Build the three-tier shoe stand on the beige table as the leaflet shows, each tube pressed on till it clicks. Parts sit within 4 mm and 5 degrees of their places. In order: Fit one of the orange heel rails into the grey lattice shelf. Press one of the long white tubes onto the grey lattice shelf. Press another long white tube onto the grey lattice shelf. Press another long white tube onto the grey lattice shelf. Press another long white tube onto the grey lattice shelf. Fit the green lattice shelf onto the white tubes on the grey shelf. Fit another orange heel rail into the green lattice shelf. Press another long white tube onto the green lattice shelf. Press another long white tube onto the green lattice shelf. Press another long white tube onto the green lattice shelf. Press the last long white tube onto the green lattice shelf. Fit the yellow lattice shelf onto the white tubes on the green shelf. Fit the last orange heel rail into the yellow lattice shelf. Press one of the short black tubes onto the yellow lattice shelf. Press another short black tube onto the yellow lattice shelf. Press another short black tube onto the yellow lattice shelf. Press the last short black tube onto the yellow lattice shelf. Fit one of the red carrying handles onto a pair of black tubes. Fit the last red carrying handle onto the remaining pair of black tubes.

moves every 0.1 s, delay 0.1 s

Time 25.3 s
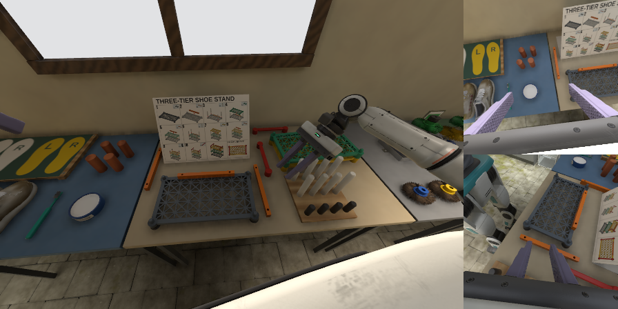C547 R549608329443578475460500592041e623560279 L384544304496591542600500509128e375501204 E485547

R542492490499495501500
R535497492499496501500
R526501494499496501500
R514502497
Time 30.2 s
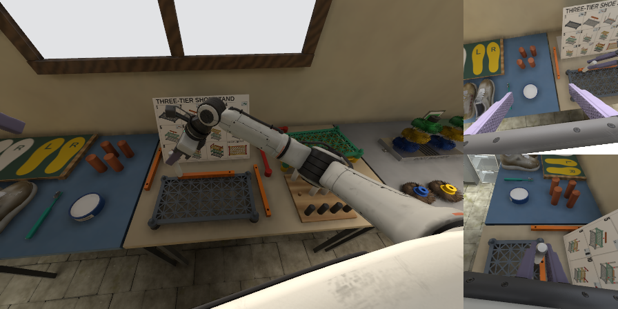C547 R441606340437577506510500600020e551574308 L384544304496591542600500510128e375501204 E485547

R464510506500506501500
R475510505501504501500
R488507503
R497503501500501500500
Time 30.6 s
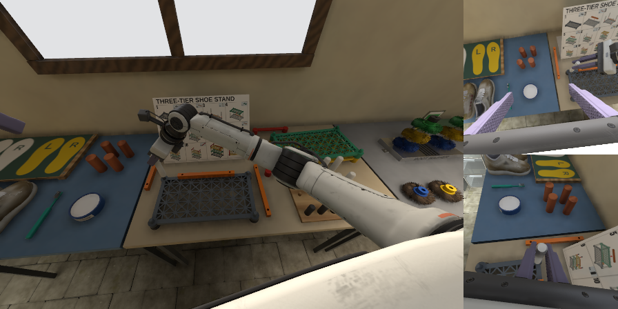C547 R424610342437577512518500598020e534571305 L384544304496591542600500509128e375501204 E485547

hold
hold
hold
hold
R501502501
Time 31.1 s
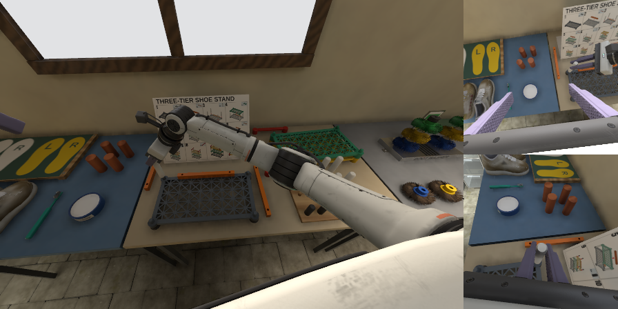C547 R424611342437577512519500598020e534571305 L384544304496591542600500509128e375501204 E485547

R501504501
R501508501
R501513500
R500518500
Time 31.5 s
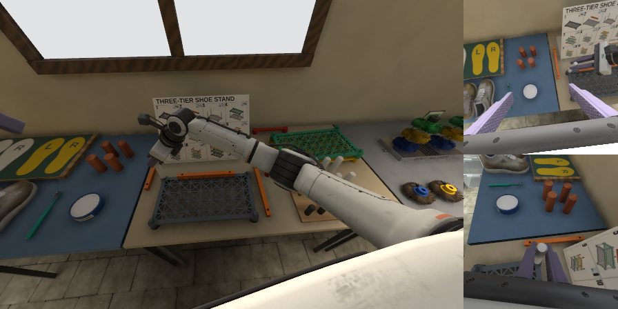C547 R424614343437577512519500598020e534573304 L384544304496591542600500509128e375501204 E485547

R500523500
R500522500
R501528501
R501530500
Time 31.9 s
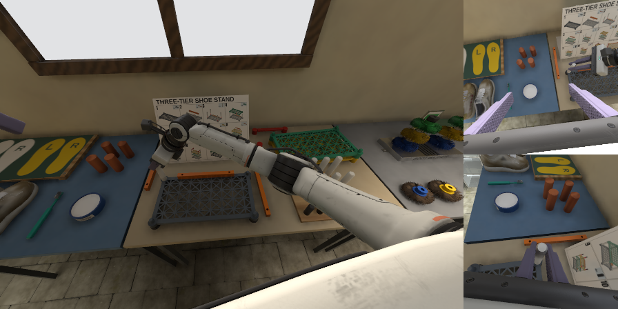C546 R423617344435575512518500598021e533575304 L384544304496591542600500509128e374501205 E485547

R502527500
R503512500
R503498500
R502495500
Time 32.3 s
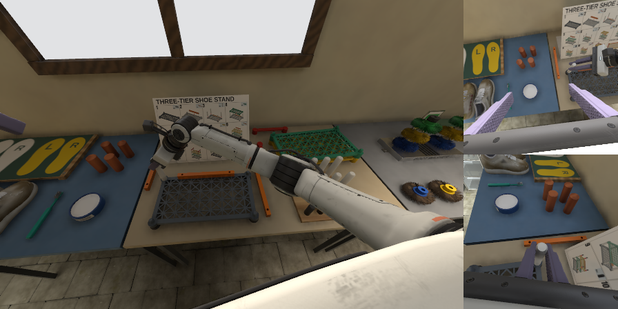C547 R424617343435575512519500598021e535575303 L384545304496591542600500509128e375501204 E485547

R501494500
hold
hold
hold
